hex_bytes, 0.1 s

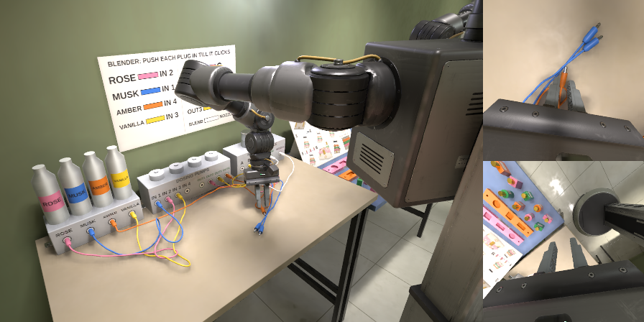R 527 342 885, 0 100 0, 22 0 -98, 26. L 60 558 785, 4 97 -26, -98 -1 -19, 16. Camera 590, -1 45 89, 100 2 0

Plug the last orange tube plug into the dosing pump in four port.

800800800800800800C2D7FE7FF83B800800800DBA
